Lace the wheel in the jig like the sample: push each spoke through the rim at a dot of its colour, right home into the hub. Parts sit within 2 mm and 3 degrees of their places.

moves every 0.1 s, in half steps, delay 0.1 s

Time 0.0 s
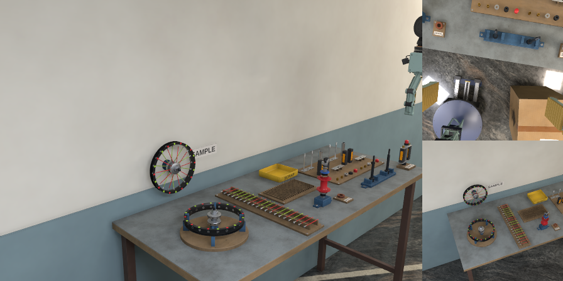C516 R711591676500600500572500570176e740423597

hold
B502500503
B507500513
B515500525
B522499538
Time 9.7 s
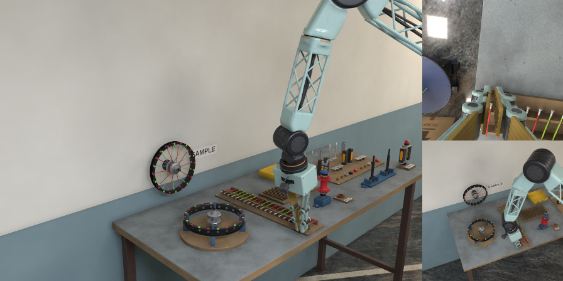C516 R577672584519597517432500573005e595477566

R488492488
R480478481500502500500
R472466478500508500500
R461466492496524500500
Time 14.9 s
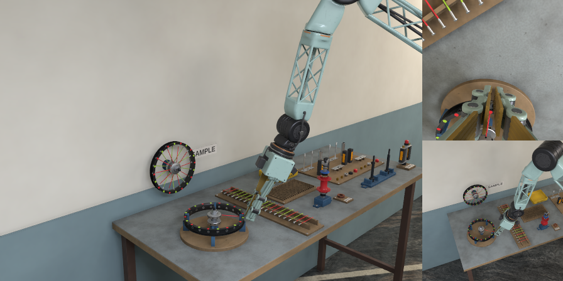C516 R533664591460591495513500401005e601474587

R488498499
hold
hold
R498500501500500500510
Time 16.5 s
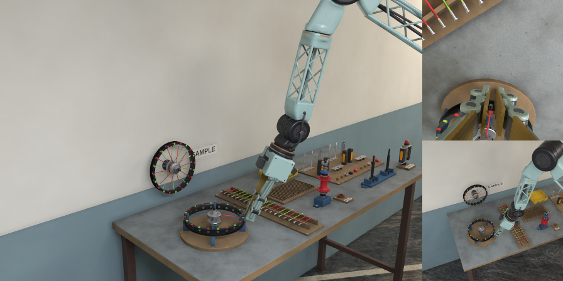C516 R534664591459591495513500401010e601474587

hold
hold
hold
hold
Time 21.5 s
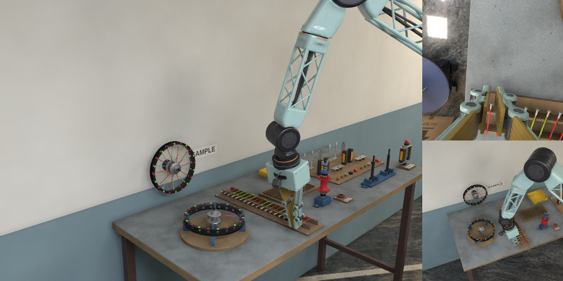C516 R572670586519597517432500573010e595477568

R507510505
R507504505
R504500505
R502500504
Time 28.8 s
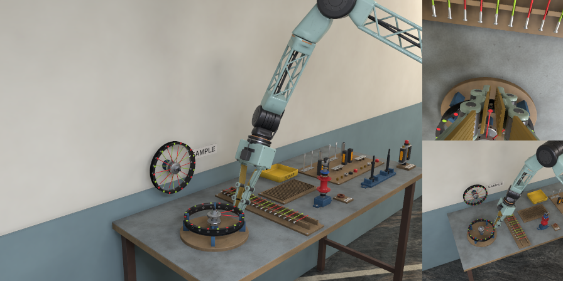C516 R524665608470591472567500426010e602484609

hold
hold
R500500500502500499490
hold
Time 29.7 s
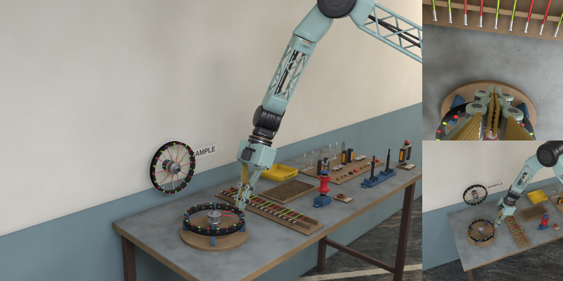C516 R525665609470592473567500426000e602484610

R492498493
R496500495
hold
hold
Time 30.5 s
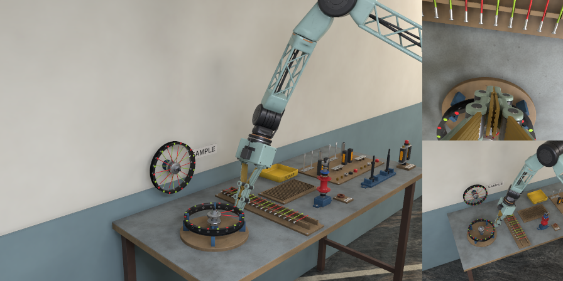C516 R525663609470592473567500426000e603482609

R527496491511462499500
R531496485516440501500
R532500483518426500500
R531500481518420500500
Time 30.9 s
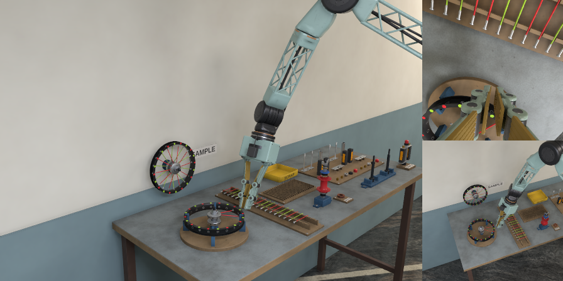C516 R531662607476593472585506447010e604480609

R532500480518418500500
R534500479518416500500
R533500477515416499500
R533500477514416498500
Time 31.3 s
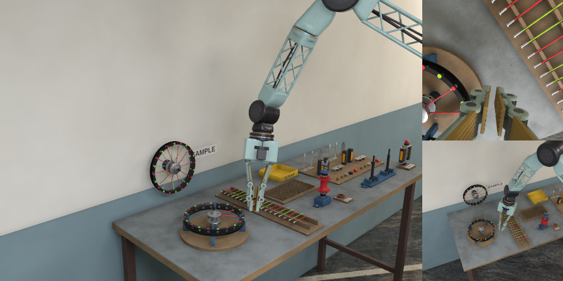C516 R538662603491596475599511506010e603479603

R533502477512416497500
R533502477512416497500
R533502477510414497500
R533502477509414496500
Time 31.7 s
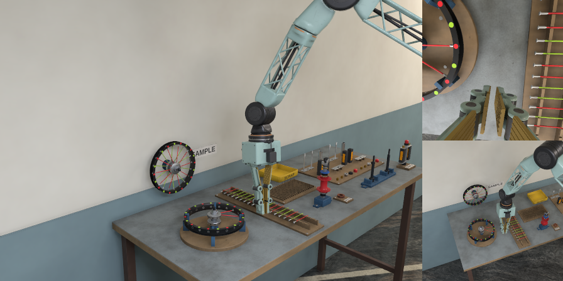C516 R546662598504598483576508565010e600478595

R534502479508416494500
R534504479508416494500
R534506479508416494500
R535506481507416492500
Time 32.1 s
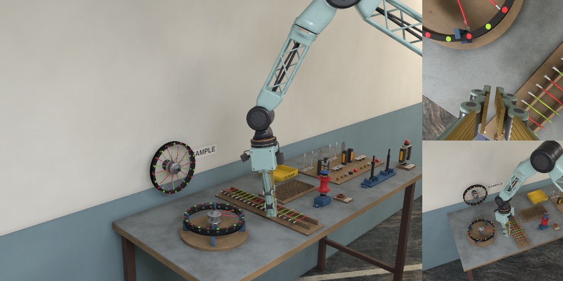C516 R553662594514599494522503598010e599476585

R537508484506416490500
R536510487506418488500
R536512492506426488500
R533514495506440490500
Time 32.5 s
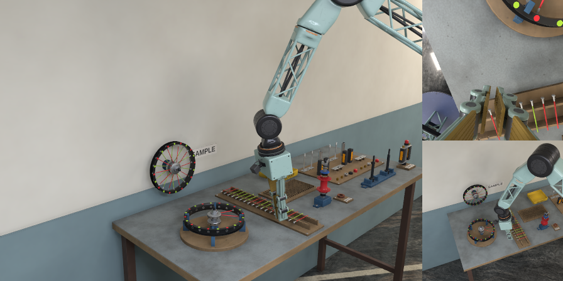C516 R561664590518598509459499591010e597476575

R529514500504462494500
R522514500503482496500
R512508503501494497500
hold
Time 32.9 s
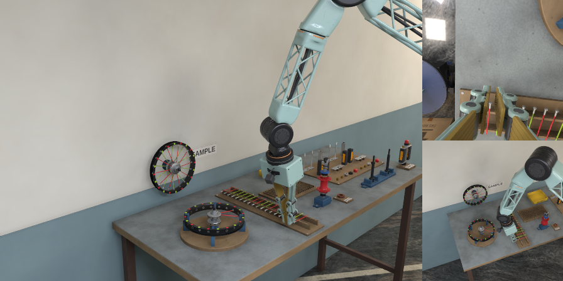C516 R567667590518597517433499574010e596476570

hold
R502510504500500500500
R504520505
R505524506
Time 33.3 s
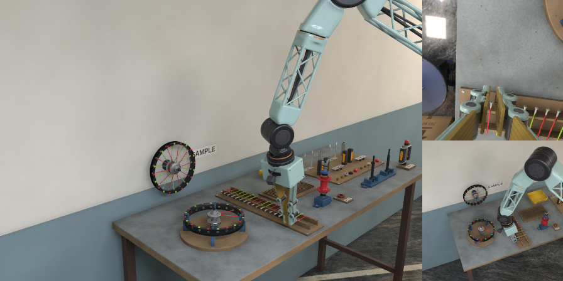C516 R568668590519597518432500573010e596477570

R504518505
R505510506
R507504505
R506500504
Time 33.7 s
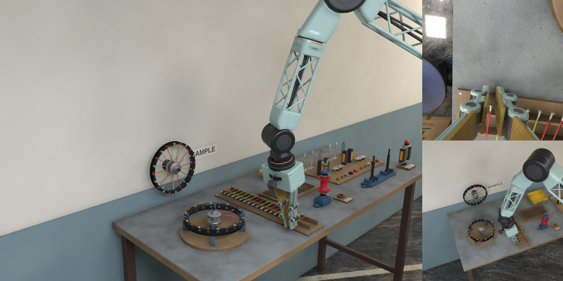C516 R569672591519597518432500573010e594480572

hold
hold
R500500500500500500490
hold
hold
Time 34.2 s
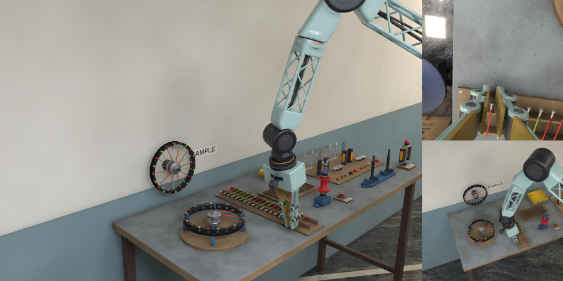C516 R570672592519597518432500573010e594480572

hold
hold
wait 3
R494498496
R486492489
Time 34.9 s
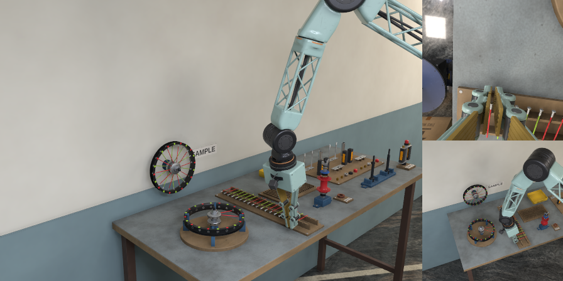C516 R570672592519597517432500574005e594480572

R479478479500502500500
R472466478500508500500
R463466498504526503500
R453476523503550505500
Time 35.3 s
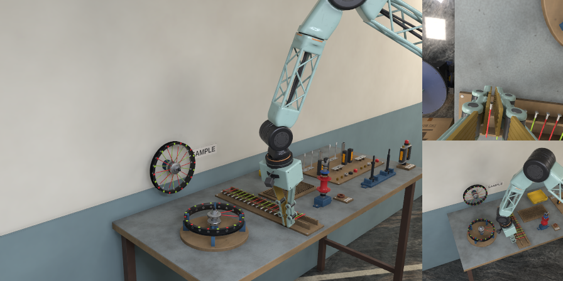C516 R565668588519597517434499575005e595477569

R447486546503572507500
R442490559502586508500
R437494568503592510500
R436498575502594508500
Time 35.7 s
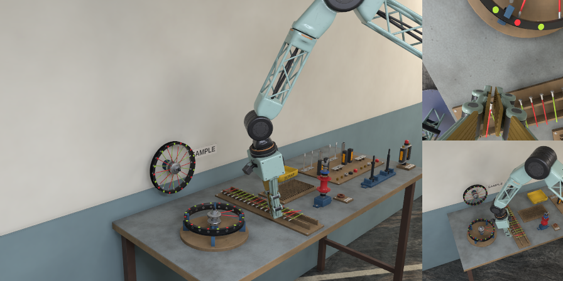C516 R554663596522597510478495597005e595480578

R435502578499592507500
R434504579497590508500
R436506580496590506500
R436506580494590505500
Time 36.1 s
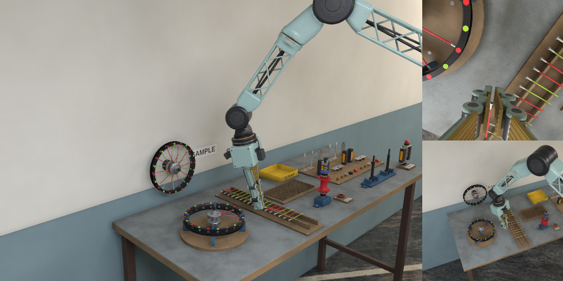C516 R540663613521598495546495588005e594489596

R435510576491588504500
R437510572488588503500
R441512566484586503500
R444514558482582504500
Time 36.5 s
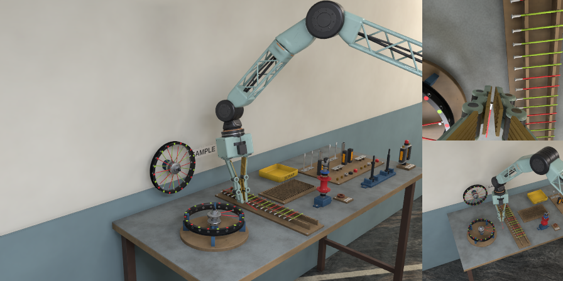C516 R526664629512597477591498540005e594501614

R449514547482574504500
R456514532484562503500
R465512515488540503500
R473510500493520503500
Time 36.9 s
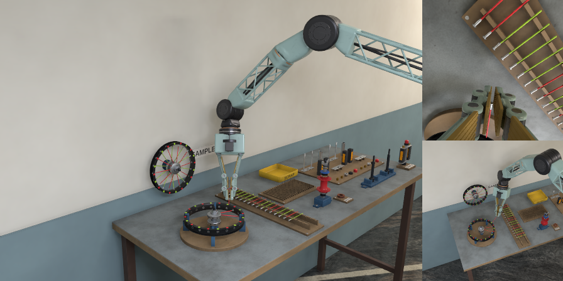C516 R515667639497593463599499487005e597511628

R486506494
hold
hold
hold
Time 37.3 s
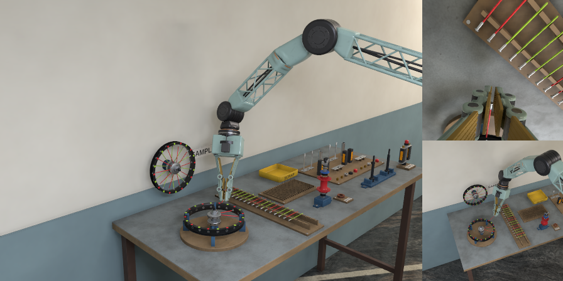C516 R511668639492591460598499478005e597514629

hold
hold
R499500498500498500500
R497500495
R497498490500498500500
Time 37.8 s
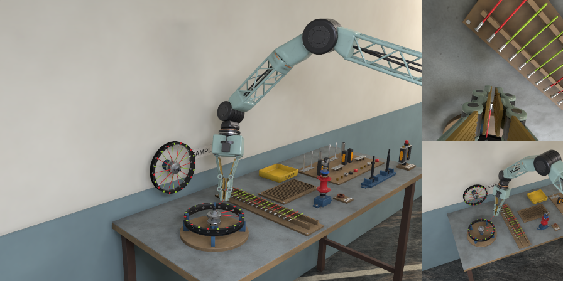C516 R512668639492591460598500479005e597514629

R497498484
R496496478
R494496470
R493494463
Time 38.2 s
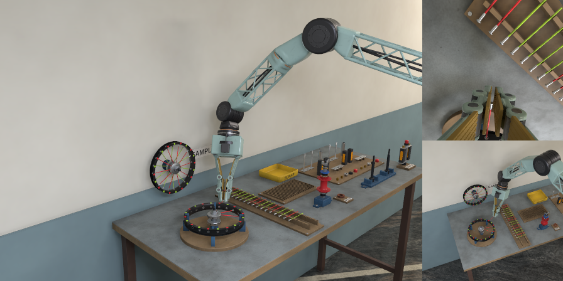C516 R511668636492591460598500480005e596513627

R492492460
R492492455
R491492458
R492494464
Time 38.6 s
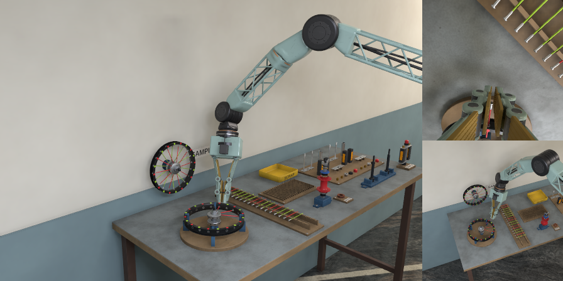C516 R509666627492591460598500480005e594510622

R494494470
R497496475
R498498483
R497498490
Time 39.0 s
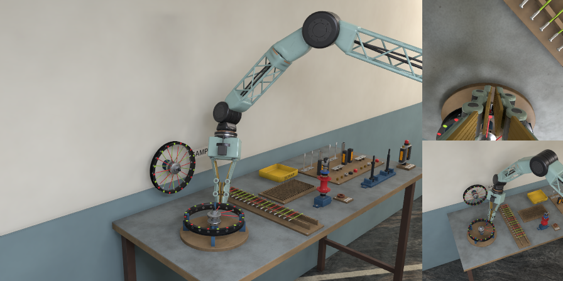C516 R508665620492592460598500480005e593507618

R497498490
R497498490
R497498488
hold
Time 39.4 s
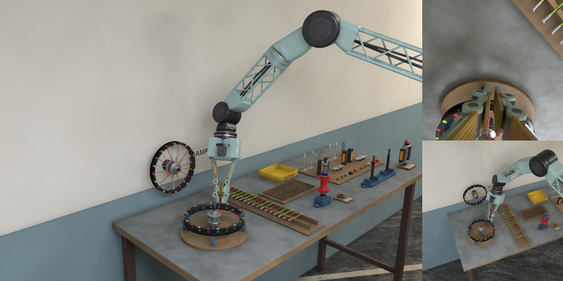C516 R507665618492591460598500480005e593507616

hold
R500500500
hold
R500500500500500500510
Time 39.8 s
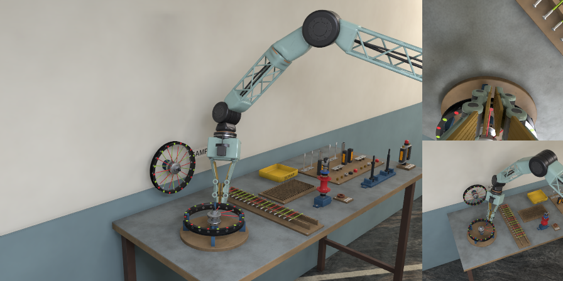C516 R507665617492591460598500480005e593507616

R500500500500500500504
hold
hold
hold
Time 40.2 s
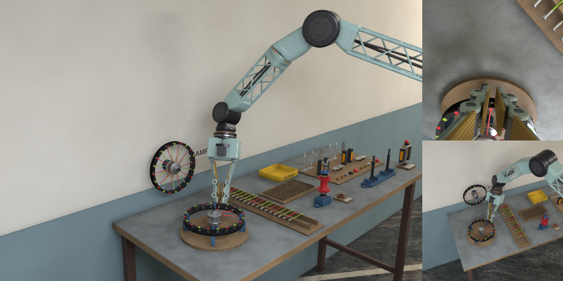C516 R507665617492591460598500480010e593507616

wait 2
R502500508
R502502514
R502502513
hold
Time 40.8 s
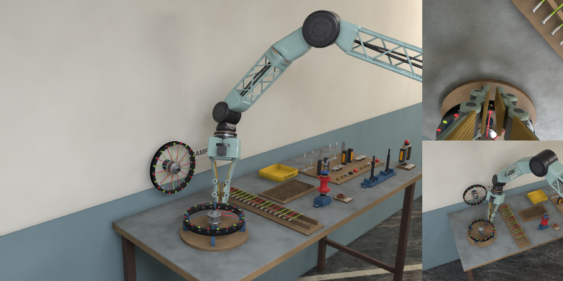C516 R507665619492591460598500480010e593507617

hold
R502500499500500500490
hold
hold
hold
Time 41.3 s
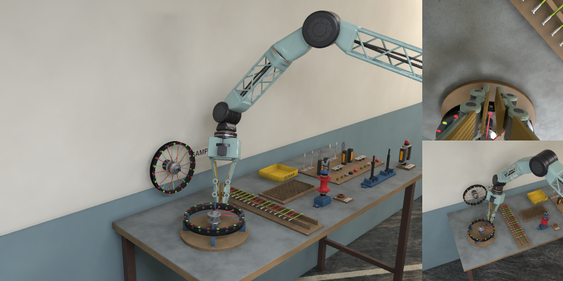C516 R507665619492591460598500480007e593507617

hold
R497500495
R497498490
R497498490
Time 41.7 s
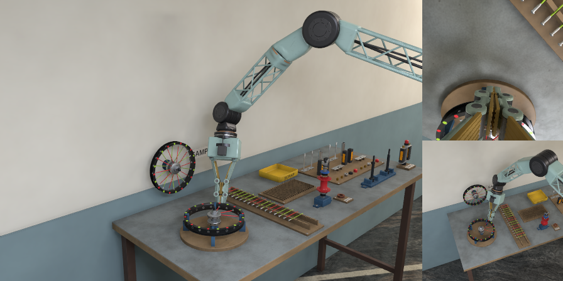C516 R507665618492591460598500480000e593507617

R499498494
hold
hold
R502494508
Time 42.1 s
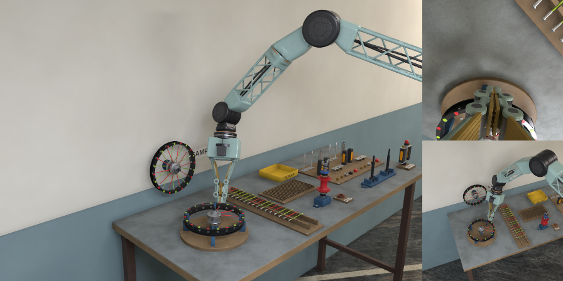C516 R507665617492591460598500480000e593507616

R506486517500498500500
R521486516503494501500
R537490507505484502510
R548494494512464501500
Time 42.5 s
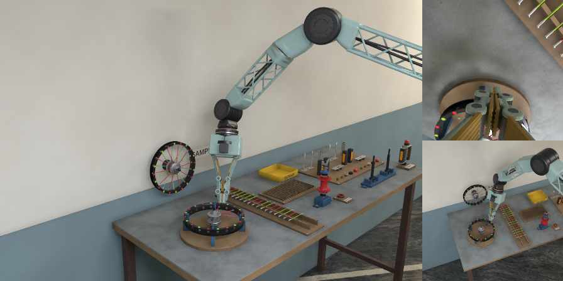C516 R510662620493592461599501483000e594505617

R553496490517444503500
R558496481519428502500
R561496475518420500500
R560498469517416498500
